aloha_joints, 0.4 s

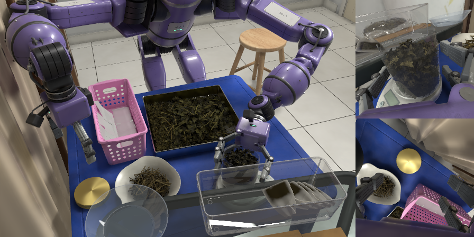R joints 122 95 -73 84 100 -94 -94, 664 -429 163, 0 0 -100, -93 -37 0, 128. L joints 100 61 -77 100 145 26 113, 797 -37 74, 76 -64 -14, -64 -76 0, 113. Torso joints 153. Camera 1301 -328 732, -75 19 -64, 28 96 -4
[1.754, 1.071, -1.352, 1.740, 2.522, 0.448, 1.978, 0.89, 2.125, 1.660, -1.271, 1.460, 1.740, -1.635, -1.640, 1.00, 0.153]

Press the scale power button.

[1.779, 1.124, -1.365, 1.810, 2.573, 0.466, 1.954, 0.89, 2.125, 1.660, -1.270, 1.461, 1.739, -1.635, -1.639, 1.00, 0.153]
